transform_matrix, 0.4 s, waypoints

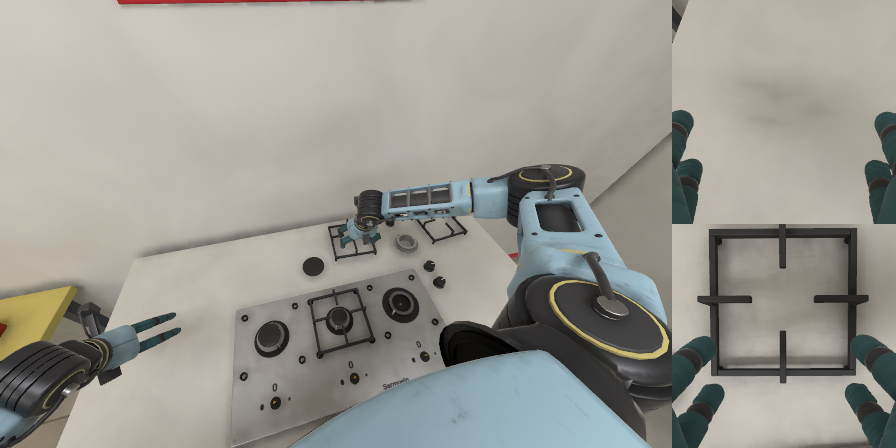R 495 -325 93, 33 -10 -94, -31 -95 0, 85, tips 18 -51 131, 19 50 131, -19 51 131, -19 -51 131. L 460 270 134, 50 0 -87, 0 -100 0, 112, tips 19 66 131, 19 -66 131, -19 -66 131, -19 66 131. Base. Camera 123 -39 671, 59 -33 -74, -48 -87 0
right matrix: 0.894 -0.306 0.328 0.495 -0.288 -0.952 -0.103 -0.325 0.343 -0.002 -0.939 0.093; gripper: 0.085; thumb: 0.018 -0.051 0.131; index: 0.019 0.050 0.131; middle: -0.019 0.051 0.131; ring: -0.019 -0.051 0.131
left matrix: 0.866 0.001 0.500 0.460 0.001 -1.000 -0.001 0.270 0.500 0.001 -0.866 0.134; gripper: 0.112; thumb: 0.019 0.066 0.131; index: 0.019 -0.066 0.131; middle: -0.019 -0.066 0.131; ring: -0.019 0.066 0.131
base: 0.000 0.000 0.000

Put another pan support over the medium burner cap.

right matrix: 0.894 -0.305 0.328 0.495 -0.288 -0.952 -0.103 -0.324 0.343 -0.002 -0.939 0.090; gripper: 0.080; thumb: 0.018 -0.044 0.131; index: 0.019 0.045 0.131; middle: -0.019 0.045 0.131; ring: -0.019 -0.045 0.131
left matrix: 0.866 0.000 0.500 0.460 0.002 -1.000 -0.002 0.270 0.500 0.003 -0.866 0.134
